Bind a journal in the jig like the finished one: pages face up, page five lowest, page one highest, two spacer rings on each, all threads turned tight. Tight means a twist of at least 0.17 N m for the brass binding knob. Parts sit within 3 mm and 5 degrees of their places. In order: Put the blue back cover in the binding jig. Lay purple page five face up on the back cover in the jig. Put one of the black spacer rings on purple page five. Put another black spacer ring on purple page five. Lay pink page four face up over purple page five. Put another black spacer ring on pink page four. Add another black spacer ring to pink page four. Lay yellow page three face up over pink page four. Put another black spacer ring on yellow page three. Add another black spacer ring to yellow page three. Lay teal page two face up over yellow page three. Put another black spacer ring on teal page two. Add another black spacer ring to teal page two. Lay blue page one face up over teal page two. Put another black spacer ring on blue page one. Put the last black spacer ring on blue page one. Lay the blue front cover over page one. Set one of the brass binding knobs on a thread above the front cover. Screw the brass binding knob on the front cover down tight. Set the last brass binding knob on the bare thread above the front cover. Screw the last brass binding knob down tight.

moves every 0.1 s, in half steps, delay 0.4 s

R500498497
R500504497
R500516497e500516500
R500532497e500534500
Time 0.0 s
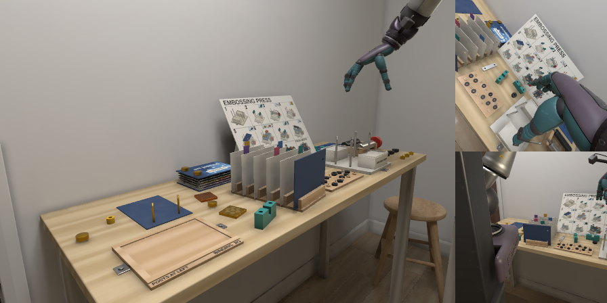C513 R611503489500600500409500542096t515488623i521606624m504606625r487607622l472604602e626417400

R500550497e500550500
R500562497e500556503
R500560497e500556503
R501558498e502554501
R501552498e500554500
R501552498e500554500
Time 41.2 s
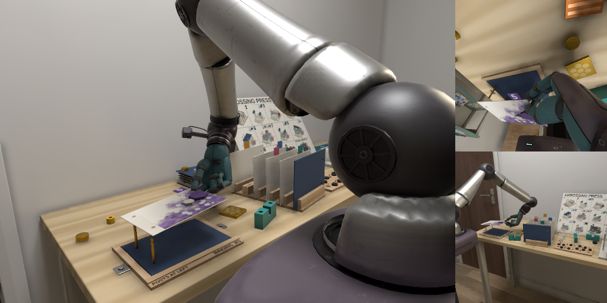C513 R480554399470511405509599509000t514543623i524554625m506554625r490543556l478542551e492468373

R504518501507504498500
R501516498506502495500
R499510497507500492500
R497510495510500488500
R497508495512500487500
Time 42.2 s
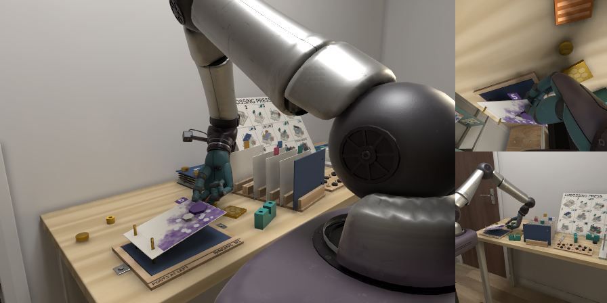C513 R480561399467524409517597519000t514543623i524554625m506554625r490543556l478542551e491467371

hold
hold
hold
Rt500509497i499495498m500495498
Rt500501500i500499500m500499500
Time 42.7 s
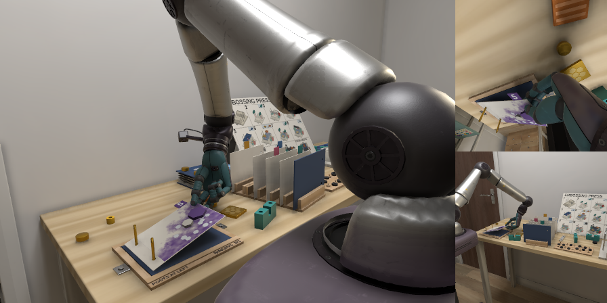C513 R479562399468531410522594525000t514543623i524554625m506554625r490543556l478542551e488465368

Rt500498500i500502500m500502500
Rt500497500i500504500m500504500
Rt500490500i501511500m500510500r500499502l500499501
Rt500489500i500509500r500500504l501498505
Rr500499504l500499503
Rt501496501r500497504l501498505
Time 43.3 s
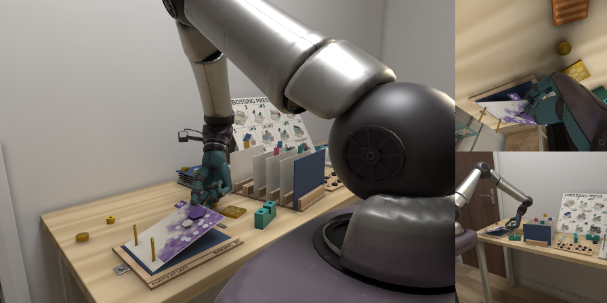C513 R479562399468531410522594525000t514540624i524555625m506556625r490543556l478542551e488465367

Rr500498504
Rm501500500r500499505l501499504
R503500499504498499500l500500502
R501500496512496495500l500500502
R500502494522494490500l500500501
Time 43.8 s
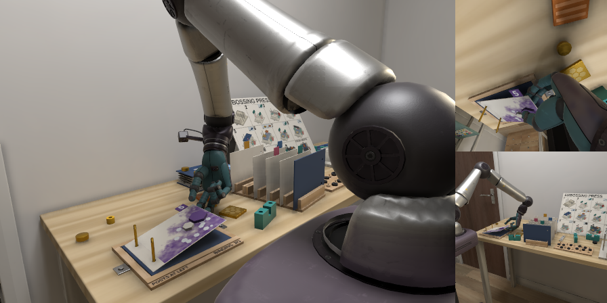C513 R479562399468531410522594525021t515529624i524565625m506565626r490541562l479539556e488465367

R500504492531492487500
R499506491539490483500
R499506489543490482500
R499506489545490483500e472470414
R499506489543490484500
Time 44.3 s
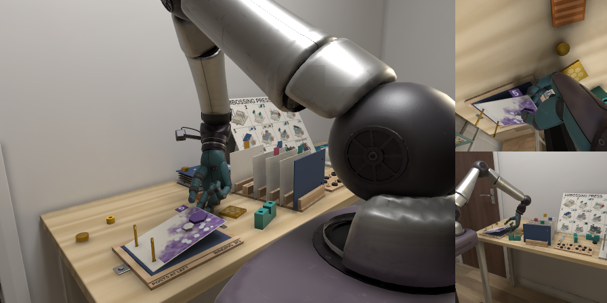C513 R479563399471539412525591532021t515529625i524565625m507565626r490540566l479539560e487463365

R504506495536490486500
R509504505526494489500
R519496514517496493500
R525484522
R531458522
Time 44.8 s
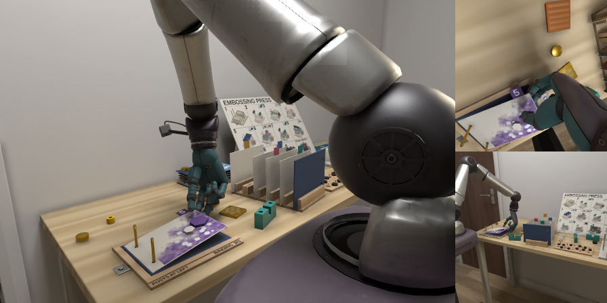C513 R479566397484566427532574560021t515529625i524565625m507565626r490540566l479539560e482457349

R533424521
R531406514
R526410510
R519434506
R513464504
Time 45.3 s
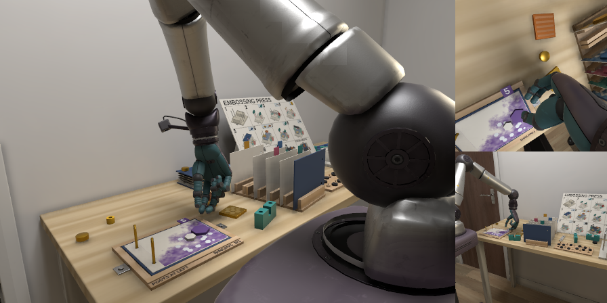C513 R484563401488574434533566567021t515529625i524565625m507565626r490540566l479539560e482454344

R506484502
hold
hold
hold
hold
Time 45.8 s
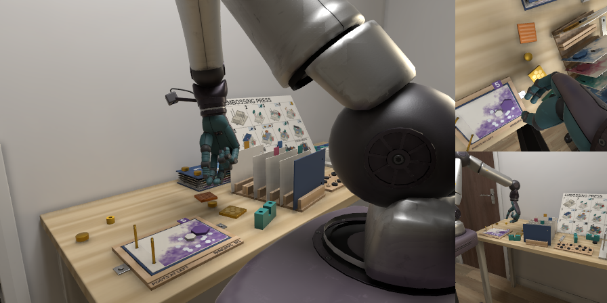C513 R488548403488574434533566568021t515529625i524565625m507565626r490540566l479539560e489448340

Rt500496501i500506502m499496497
Rt499484502i497519503m498484485
Rt499470500i494531500m499479469
Rt500466498i495531497m501485458
Rt501475496i494521495
Ri496509497m501499486
Rm500500495
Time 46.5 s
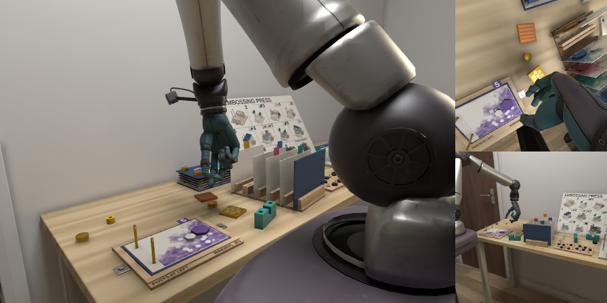C513 R488548403488574433533566567033t514518626i522579628m505553614r490540566l479539560e489447340

Rm500501496
hold
R504496501t500510502i500494501
R511484512502496501500t500516500i500488501
R521468527504490499500t500516497i500489500
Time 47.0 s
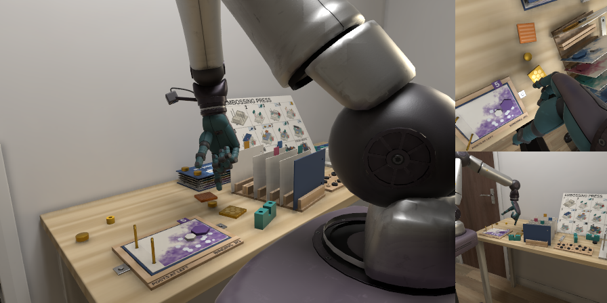C513 R488548403488574433533566567069t515488623i515603625m506543576r490540566l479539560e489447340

R538454552509478499500t500512492i500494498e511496512
R553448571513470498500t501513484i500492488
R567446588518464497500t501511486i501489482
R573446594518460497500t501511491i501490485
R577448595518458497500t500510497i501491493
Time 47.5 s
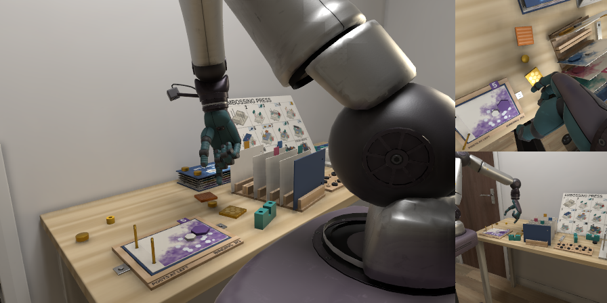C513 R490545405491575434531565569047t515505622i515590626m506544574r490540566l479539560e490447341

R580452594515458498500t500505500i501490499
R585458589515456498500t500501500i501495500
R590466587515456500500i501495500
R599476581516456503500e548502548
R606484577513458506500t500503500i500497500e553504552
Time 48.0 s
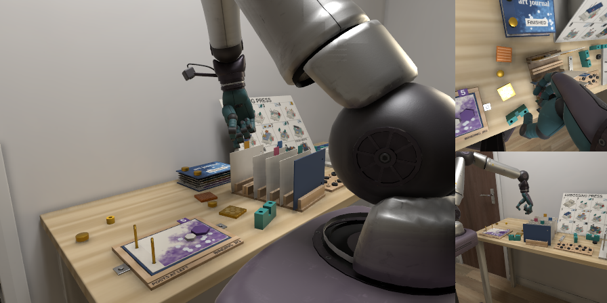C513 R504534424509582443511556582021t517523607i516574608m506544574r490540566l479539560e495446347

R612494570512458508500t501504500
R616500565512460510500t500501499i500498499
R619506562514460510500t500504498i501495498m500500498r500500499l500500499
R618510559513460512500t500501499i500498499m500500499r499500500l501500500
R613520554514458515500t500505499i500496499m500500498r500500498l500500498
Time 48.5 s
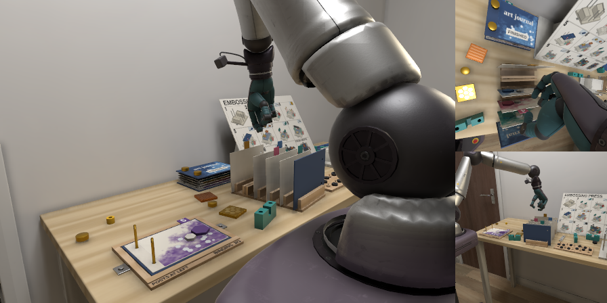C513 R525529443524587457483547586016t517524607i517567608m506544574r490540566l479539560e504446357

R609532546514458517500t500500501i499503501m500500501r500500501l500500501
R602546536513460519500l500500501
R596558528514460521500m500500502e593538552
R590568521514462523500
R585574516515462526500
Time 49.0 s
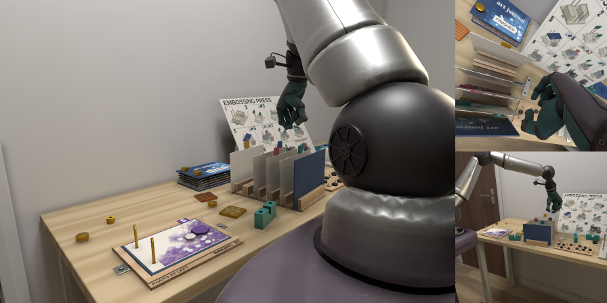C513 R549531457526592472454538581009t517529605i518563606m506543572r490540565l479539558e521448369

R582580513515462526500
R581582510515462526500
R577586507515464526500
R572586504513468525500
R556578501511476520500
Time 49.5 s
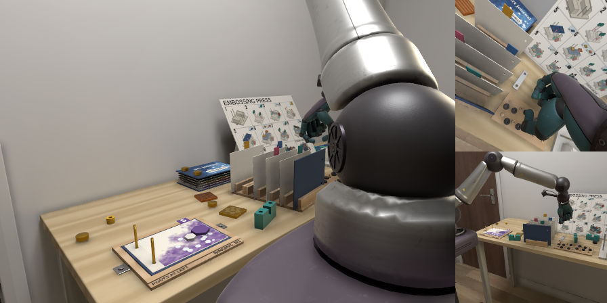C513 R568545463517598487428521567012t517528606i517566607m506543574r490540566l478539560e541456380

R535564501509484513500
R515540498
hold
R501504498
hold
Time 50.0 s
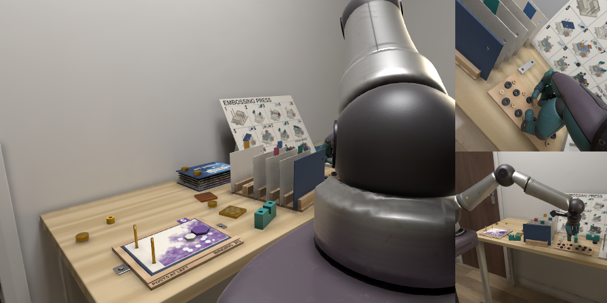C513 R582563465501600498413502549012t517528606i517566607m506543574r490540566l478539560e563473388

hold
hold
hold
hold
R497498497
hold
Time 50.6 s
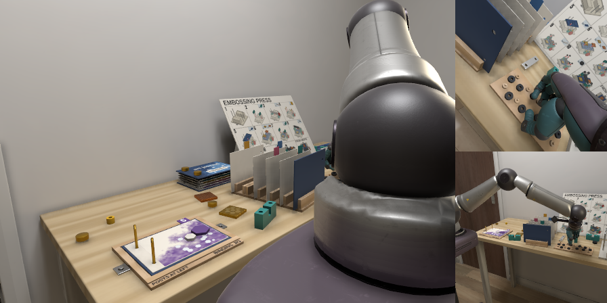C513 R583567466500600500412500547012t517528606i517566607m506543574r490540566l478539560e567477389

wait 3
R503510497
R506522495
R508532496
R506532495
R503528497
R501524496
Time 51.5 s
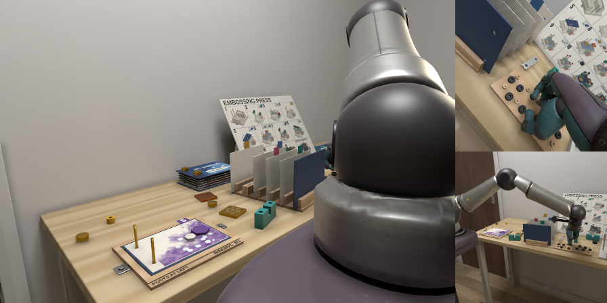C513 R583567465500600500412500547012t517528606i517566607m506543574r490540566l478539560e566477389

R501516498
hold
hold
hold
Rt500505500i500495500
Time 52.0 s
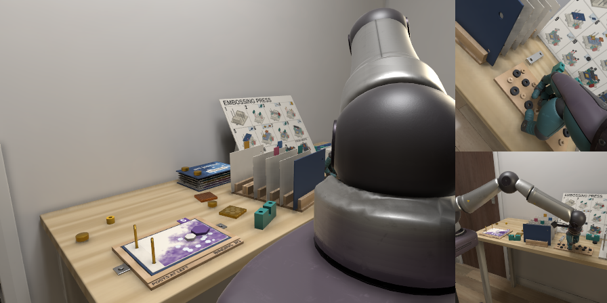C513 R584574465500600500412500547012t517528606i517566607m506543574r490540566l478539560e568481390

hold
Ri501495500
Ri501495500
Ri500495500
Rt501498500i500499500
Rt501500499i500499499m500500498r500500498l500500498
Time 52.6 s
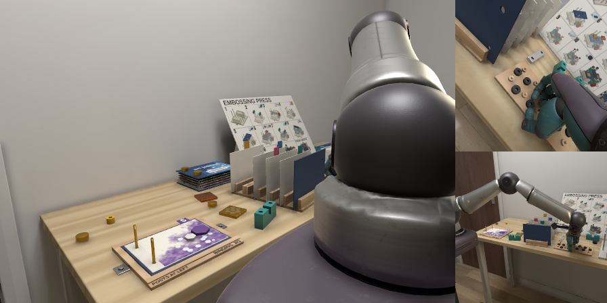C513 R584575465500600500412500547007t517531606i518563608m506543574r490540566l478539560e568481390

R499492497m500500497r500500497l501500497
R499484497t500503499i500497499m500500497r500500497
R499484497m500500497r500500497l501501498
Rm500500497r500501498l500501498
R501496498500498500500r500501498
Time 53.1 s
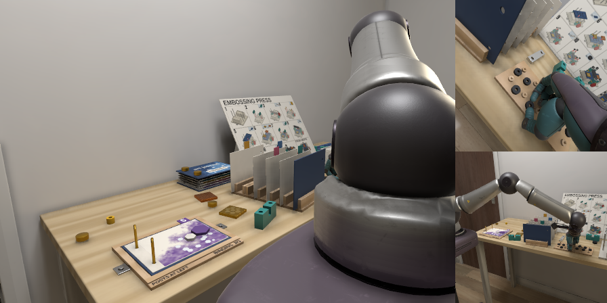C513 R584575465500600500412500547005t518531606i518559608m506543574r490540566l478539559e568481390

hold
hold
hold
R499488496
R499478496
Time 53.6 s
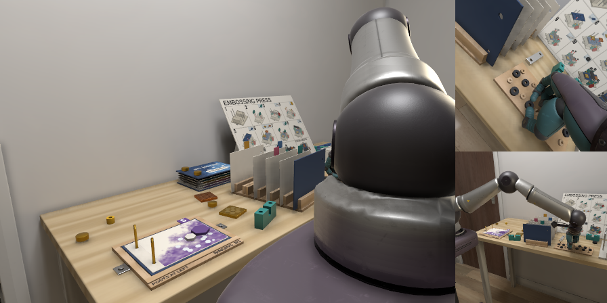C513 R584573465500600500412500547004t518532607i518559608m506543569r490541561l479540556e568480390

R495462494502500501500e489478495
R492450491503502503500
R481426486505502506500
R472404477506502508500
R458388468507500511500
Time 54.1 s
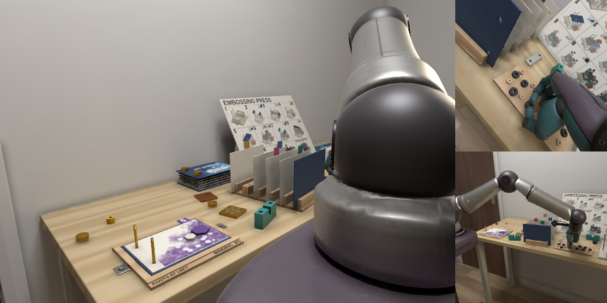C513 R584571465500600500411500546004t518532607i518559608m506543569r490541561l479540555e568480390

R448384459509498511500
R436390451507496513500
R425398445507494513500
R413414437505492512500e454422438
R404428431503490511500
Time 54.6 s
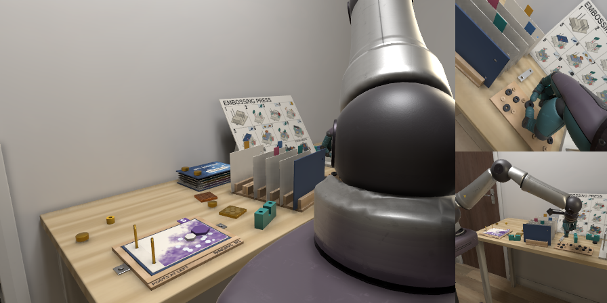C513 R579553461495600504412494547004t518532607i518559608m506543569r490541561l479540555e565468384

R397448426500486508500
R391462424498484508500
R390478424496482505500
R386488421496482505500
R386498421494480505500
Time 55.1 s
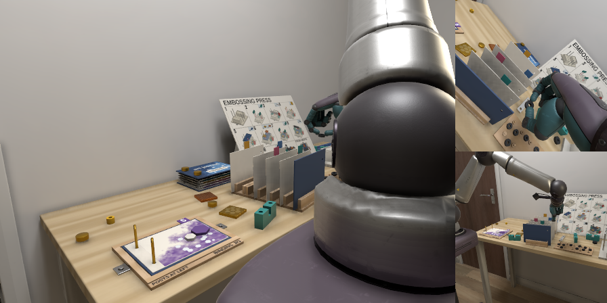C513 R561535449487599508411485542004t518532607i518559608m506543569r490541561l479540555e556450370

R386504421495478503500
R386510423494478500500
R386514423494476498500
R385518425495476496500
R385522425495474494500
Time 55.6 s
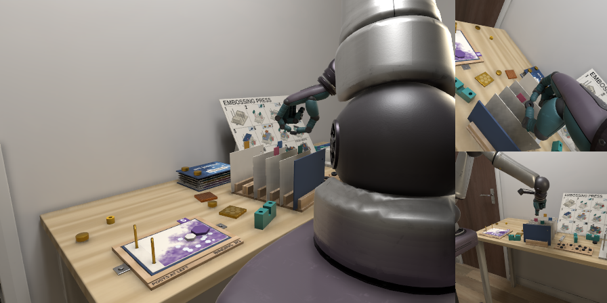C513 R535531432482598503406482529004t518532607i518559608m506543569r490541561l479540555e546438356

R386526423496472492500
R388528421499472491500
R389530419500472492500
R391532420502474492500
R391532420504474493500
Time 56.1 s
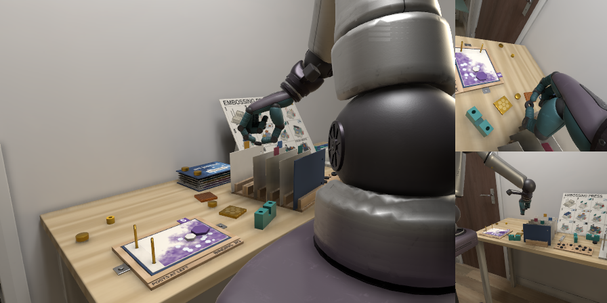C513 R513535417485599497402485514004t518532607i518559608m506543569r490541561l479540555e541435350

R391532420504474493500
R391532418506474494500
R391532418506474495500
R391532418506474495500
R393534419504474495500
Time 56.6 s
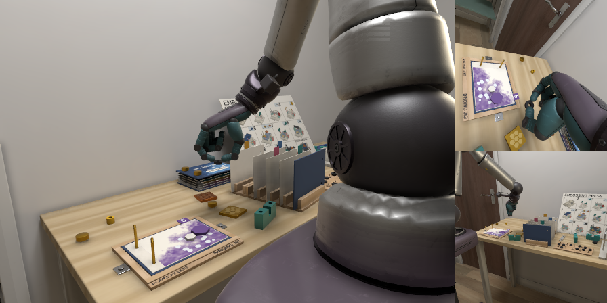C513 R490542401492600495400492494004t518532607i518559608m506543569r490541561l479540555e535433346

R395534419504474495500e455512511
R402536426504476495500
R422536440505482497500
R446534458503488497500
R474522477
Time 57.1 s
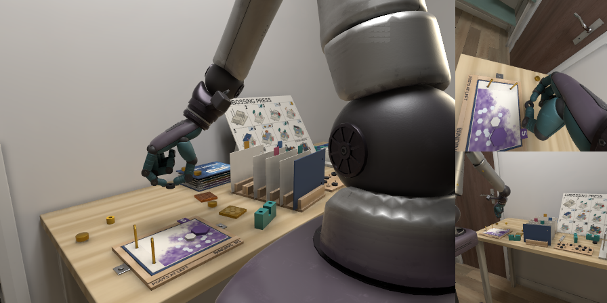C513 R467549384497600498403497475004t518532607i518559608m506543569r490541561l479540555e529434346

R489510488
hold
hold
hold
hold
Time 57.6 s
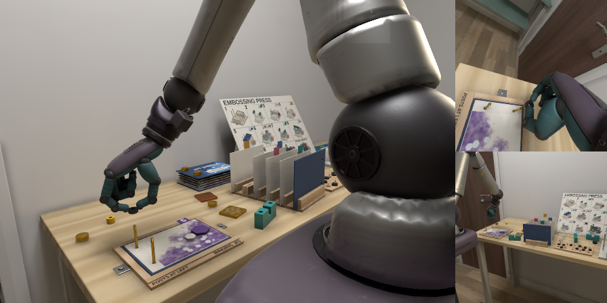C513 R453556374501600500406501465004t518532607i518559608m506543569r490541561l479540555e520437349

hold
R504500501
hold
R504500501
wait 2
R504512501496500501500
R503524503489500501500
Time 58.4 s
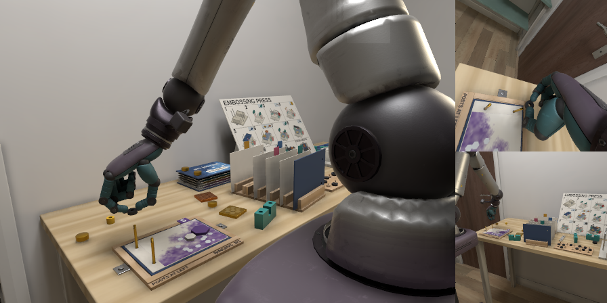C513 R453556374500600500406500465004t518532607i518559608m506543569r490541561l479540555e520437350

R503534503489500501500
R503536503492500500500
R502534501
R503532499
R502536501
R503544499t499501499i501496498
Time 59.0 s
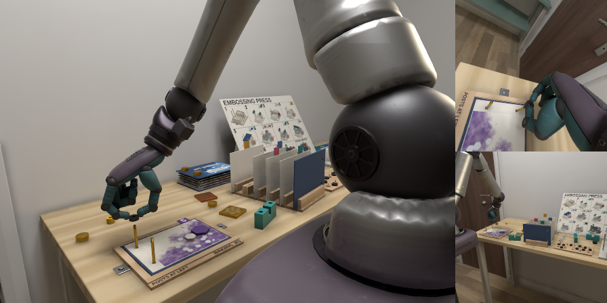C513 R453560375500600495406498465004t518532607i518559608m506543569r490541561l479540555e519439354

R503548499
R503546499
R503530499
hold
hold
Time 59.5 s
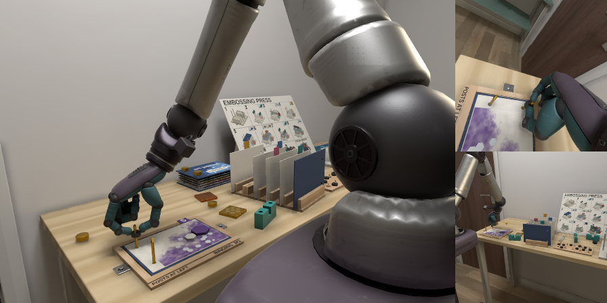C513 R453568375501600494406498465004t517532606i518559608m506543569r490541561l479540555e517444361

hold
R502500501i500497498
Rt500501500i500499500
Rt500499500i500501500
Rt500496501i500503500
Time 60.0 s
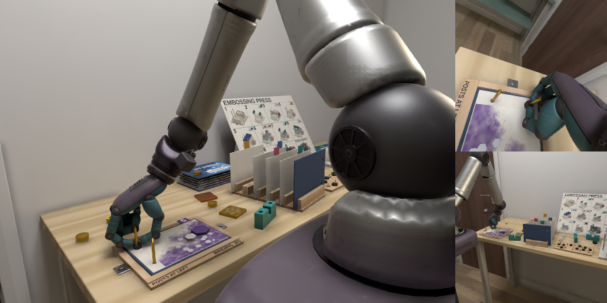C513 R454573375501600494406498465004t517532606i518559608m506543569r490541561l479540555e516447366

Rt500494501i500507500
Rt500496500i499506500m500500503r500500502l500500502
Rt500499499m500500504l500499502
Rm500500504r500500502l500499503
R501494498r500500502l500500502
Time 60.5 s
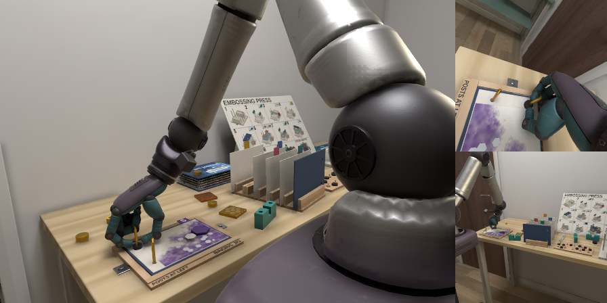C513 R454574375501600494406498465007t517530607i518561608m506543569r490541561l479540555e516447366

R501476498m500500502r500500502
R501452498r500500502l501500501
R503430499
R507420504r500499501
R530424524497506501500
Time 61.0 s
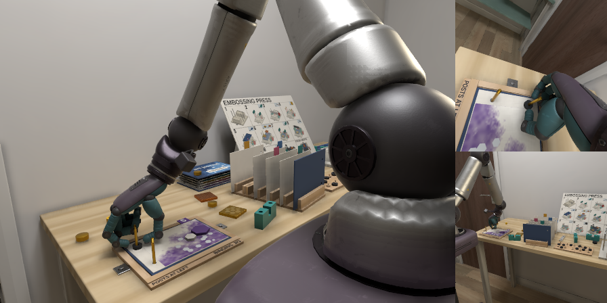C513 R453573375501600494406498465012t517528606i517567608m506543573r490541564l478539559e516447366

R556434549497514501500e534470458
R581444571496520501500e539476468
R594448582496524501500e539482476
R599452587496524501500e538486485
R601454588496526501500
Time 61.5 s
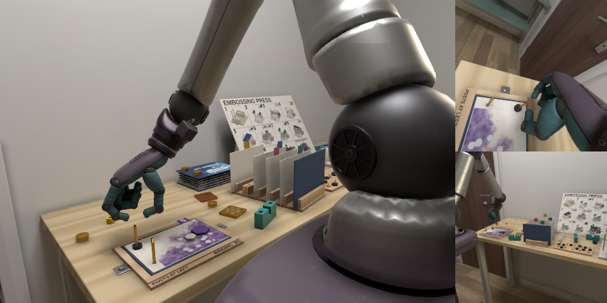C513 R456559377500600493406498466012t517528606i517567608m506543574r490540566l479539559e519440356

R601456588498524499500
R602456588498526499500
R602456588499526497500
R603458586499526497500
R603458586499526496500
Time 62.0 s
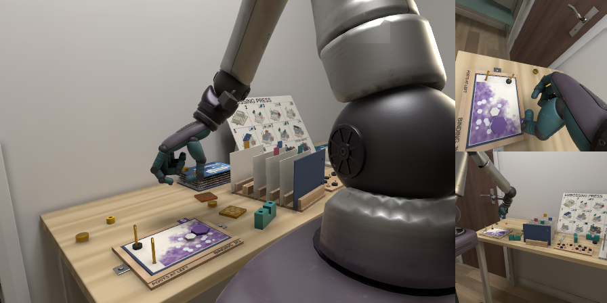C513 R475549394498600491401496483012t517528606i517567608m506543574r490540566l479539559e528436351

R604458584501526496500
R604460584504526493500
R604464583507526492500
R604466583509524490500
R606470583509524490500
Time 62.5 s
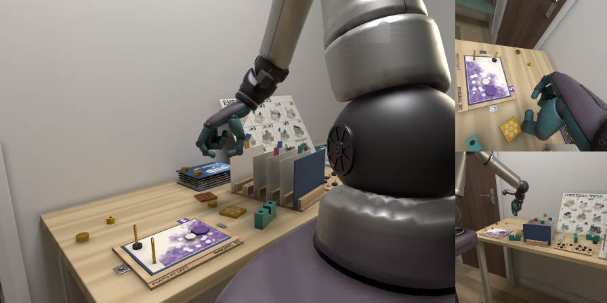C513 R496540413497599490400498502012t517528606i517567608m506543574r490540566l479539559e533436351

R608474584511524491500
R608478584511524491500
R610484584509522492500
R608488584508522494500e520530550
R608498584508522496500
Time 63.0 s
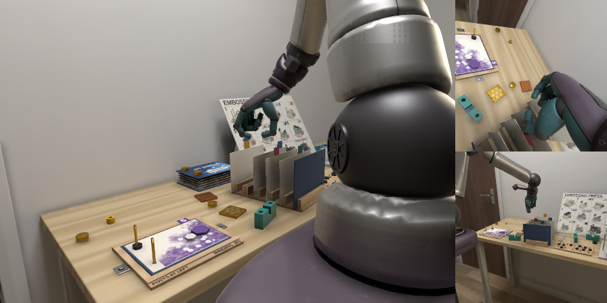C513 R518533431502600495402503520012t517528606i517567608m506543574r490540566l479539559e537437355

R608508584507522498500
R607524581504520499500
R606540577504520501500
R601558571504520501500
R596574563503520503500
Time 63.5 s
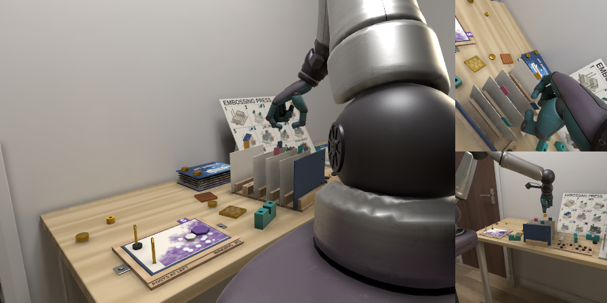C513 R543531451506600501408505538012t517528606i517567608m506543574r490540566l479539559e543444366

R587588556501518504500
R581598550500516506500
R572606543500514506500
R563606534500512506500
R545594522501508504500
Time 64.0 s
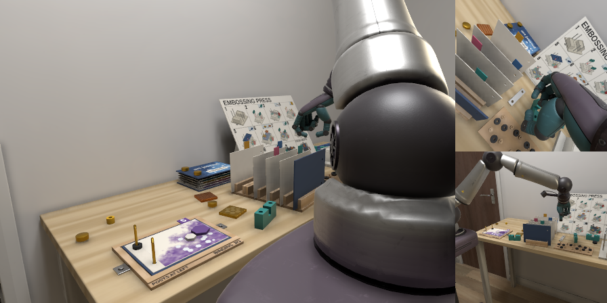C513 R562541466505600501413503550012t517528606i517567608m506543574r490540566l479539559e552455378

R527574513499506504500e521560527
R513544506
hold
R501506498
hold
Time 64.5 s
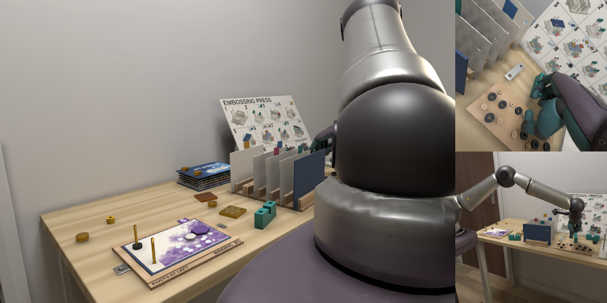C513 R576563474500600500418500557012t517528606i517567608m506543574r490540566l479539559e563474389

hold
hold
hold
R499496496
R497496495
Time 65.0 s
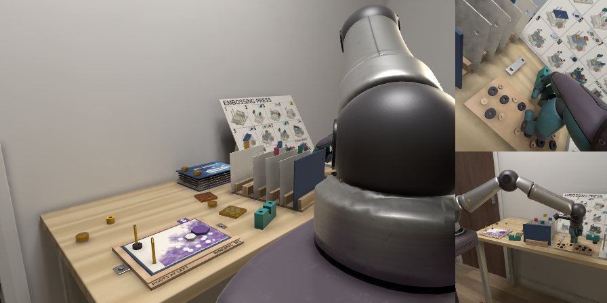C513 R577567474500600499419500558012t517528606i517567608m506543574r490540566l479539559e564479391

hold
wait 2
R498510499
R498522499
R498532499502500501500
R499532497
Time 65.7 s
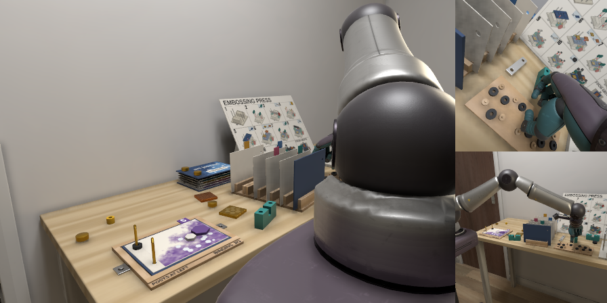C513 R577567474500600499419500558012t517528606i517567608m506543574r490540566l479539559e564478391

R501530498
R501524498
R501514498
hold
hold
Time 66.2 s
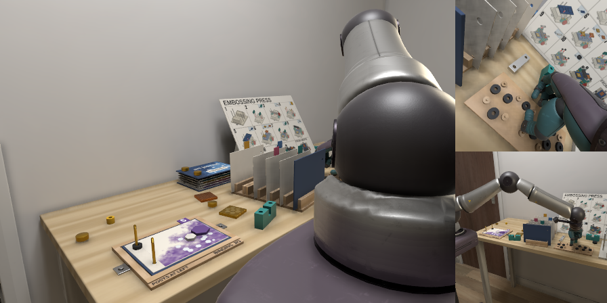C513 R576572474500600500419500558012t517528606i517567608m506543574r490540566l479539559e565480392

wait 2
Rt501505500i501494499
hold
Rt500504500i501495500
Ri501495500
Rt500497500i500499500
